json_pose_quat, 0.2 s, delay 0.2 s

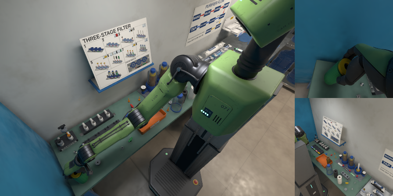R 606 -350 109, 0 0 -100, 89 -46 0, 49, tips 15 16 124, 24 79 125, 6 80 125, -10 40 60. Base. Camera 498 40 1010, -46 -44 -77, -72 69 3
{"arm": {"position": [0.606, -0.350, 0.109], "rotation": [0.001, -0.855, -0.519, 0.000], "gripper": 0.049, "thumb": [0.015, 0.016, 0.124], "index": [0.024, 0.079, 0.125], "middle": [0.006, 0.080, 0.125], "ring": [-0.010, 0.040, 0.060]}, "base": [0.000, 0.000, 0.000]}

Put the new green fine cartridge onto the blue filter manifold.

{"arm": {"position": [0.606, -0.350, 0.137], "rotation": [0.001, -0.860, -0.510, 0.000], "gripper": 0.034, "thumb": [0.017, 0.044, 0.117], "index": [0.022, 0.064, 0.123], "middle": [0.006, 0.065, 0.121], "ring": [-0.010, 0.042, 0.057]}}
